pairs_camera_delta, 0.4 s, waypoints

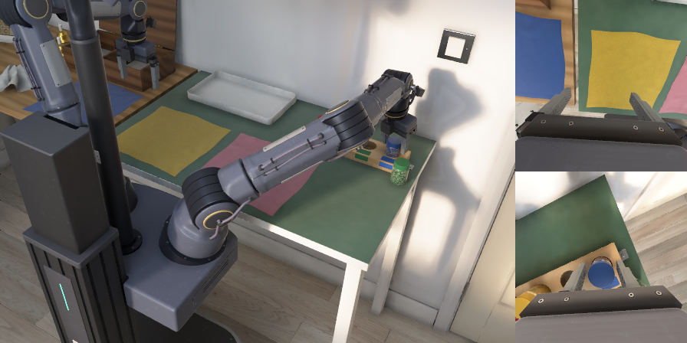R 398 -79 1502, 18 66 73, 64 48 -60, 56. L -351 -276 1546, -2 79 61, 87 32 -38, 110. Base. Camera 912, 2 -79 -61

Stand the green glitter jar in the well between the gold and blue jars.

R: position x=+1 y=-18 z=-62 rotation rx=+0.3 ry=-5.7 rz=-5.0 grip=+13 | L: position x=+0 y=+0 z=+0 | base forward=+0 left=+0 turn_left=+0.0
